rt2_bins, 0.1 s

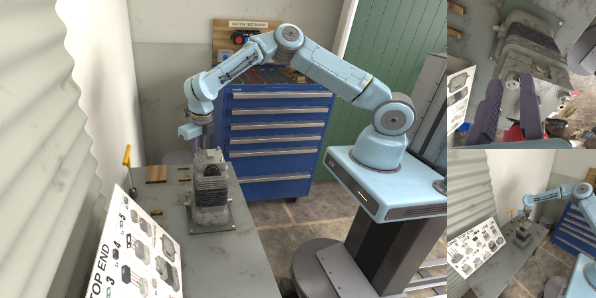R 660 -88 253, 0 0 -100, -81 -59 0, 21. Camera 746 663 691, -18 -84 -51, -98 18 5

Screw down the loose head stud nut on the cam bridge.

0 129 127 128 128 128 169 180
